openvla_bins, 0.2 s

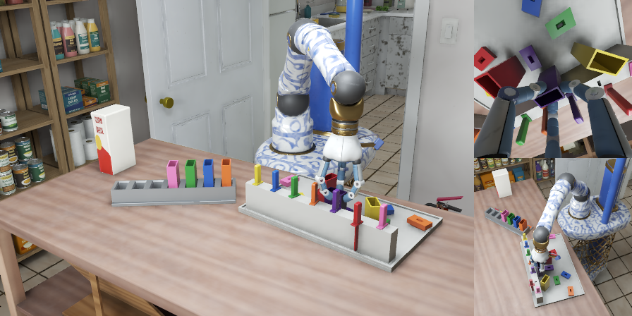R 239 83 1189, -1 94 33, -25 32 -91, 26, tips 0 -21 146, 18 11 146, -19 11 146. Base. Camera 1611, -4 -92 -38

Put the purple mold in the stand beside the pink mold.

127 119 124 128 128 128 20 128 128 128 128 128 128 128 128 128 128 128 128
